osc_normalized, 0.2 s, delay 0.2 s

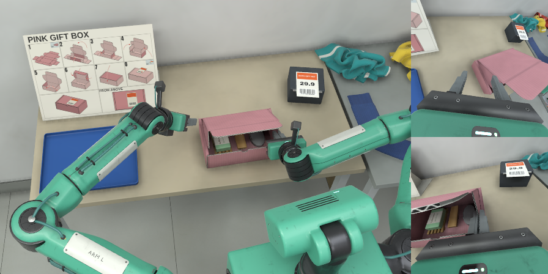R 577 -126 95, 87 -5 -49, -7 -100 -1, 2. L 638 158 187, 44 -53 -72, -61 -77 19, 58. Base. Camera -208 282 1286, 57 -13 -81, -24 -97 -1

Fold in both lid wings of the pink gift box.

[0.000, 0.000, 0.000, 0.000, 0.000, 0.000, 1.00, 0.052, -0.228, -0.054, -0.034, 0.201, -0.357, -0.42, 0.000, 0.000, 0.000]
